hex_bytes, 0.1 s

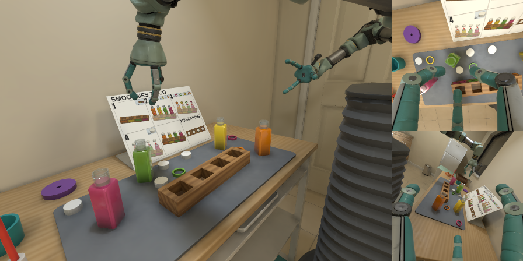R 456 57 893, -77 8 -63, -63 -1 77, 142, tips 0 -82 147, 71 41 147, -71 41 147. L -145 67 543, -20 97 14, 42 -5 91, 51, tips 0 33 147, 29 -17 146, -29 -17 146. Base. Camera 346, -2 31 95, 100 5 0

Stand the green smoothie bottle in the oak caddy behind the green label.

80080080080080080000080080080080080080080080080080A7D88428257B162BA35800800800800800800800800800800800800
